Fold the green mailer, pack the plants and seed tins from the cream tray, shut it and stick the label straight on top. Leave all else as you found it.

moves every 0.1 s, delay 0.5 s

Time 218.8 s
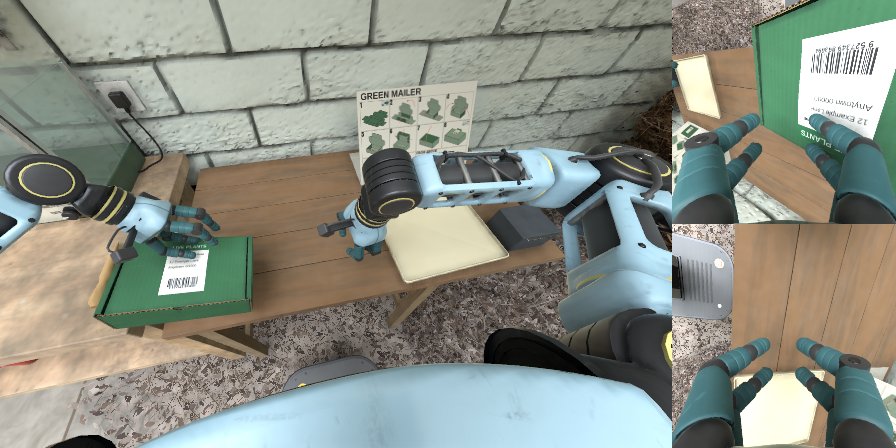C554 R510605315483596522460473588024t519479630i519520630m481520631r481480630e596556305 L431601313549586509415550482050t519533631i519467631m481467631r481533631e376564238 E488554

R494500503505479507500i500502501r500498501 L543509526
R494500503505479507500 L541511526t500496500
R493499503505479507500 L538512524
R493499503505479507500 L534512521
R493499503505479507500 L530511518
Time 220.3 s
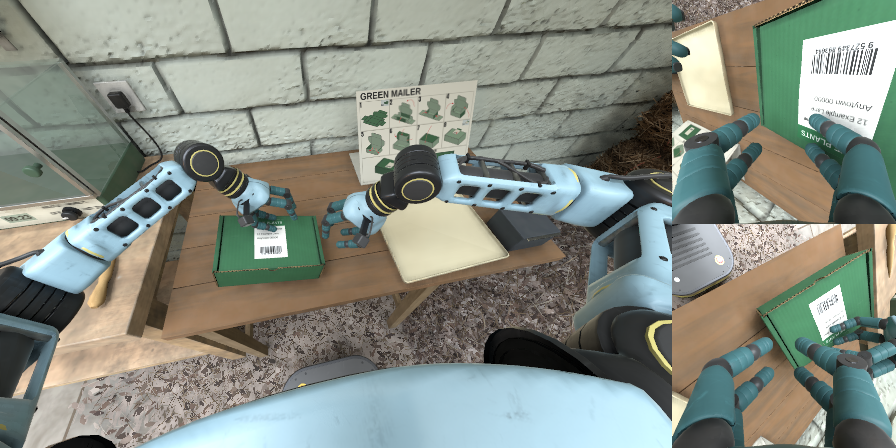C554 R500604319443582505420444522022t519481631i519519631m481519631r481481631e605559296 L467614337549586509415550482050t518533631i519467631m481467631r481532631e397576269 E488554

R493500503504481506500 L498509499
L498507498t500496499
L499505498r500508501
R499499499501498501500
hold
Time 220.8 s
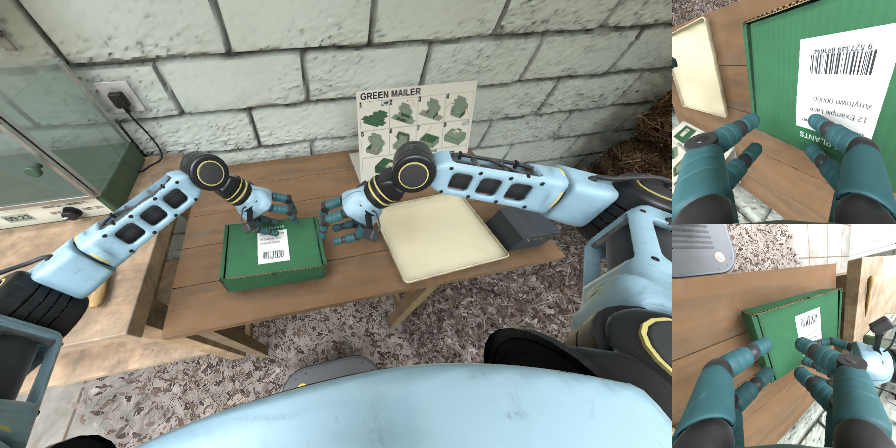C554 R497604321436577492424436495022t519481631i519519631m481519631r481481631e604562297 L466619337549586510415550482049t518533631i519467631m481467631r481531631e397577268 E488554

Lr500509501
hold
hold
R486507498e487501510
R472515497500500499500 Lr500510501
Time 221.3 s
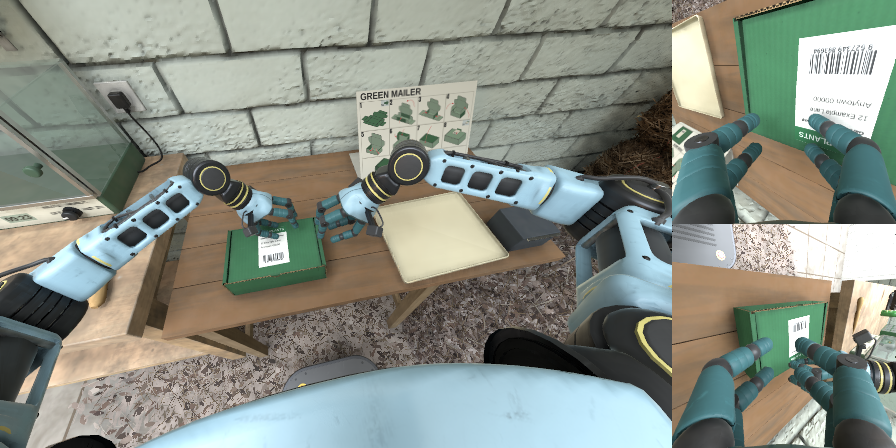C554 R496604321434574487427433485022t519481631i519519631m481519631r481481631e602563298 L466621337549586510415550482049t518533631i519467631m481467631r481532631e397578267 E488554

R460521496500500498500
R455523495 L499500499
R454523495501500498500
R455522495501500498500 Lr500510501
R458521494
R461519493 Lr500511502
R466517493
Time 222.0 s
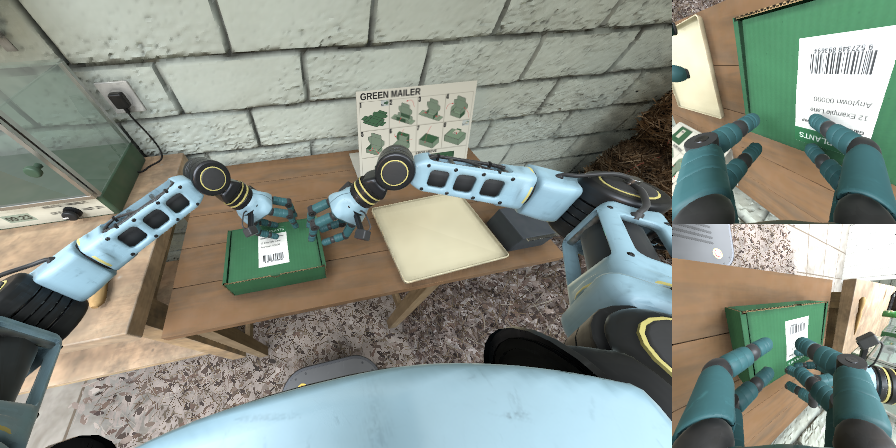C554 R487609321436575486426434485022t519481631i519519631m481519631r481481631e594565304 L466621337549587510415550482050t518533631i519467631m481467631r481532631e397578267 E488554

R471515493
R480513495e481505504 Lr500512501
R489511497
R496510498 Lr500513501
R499509499
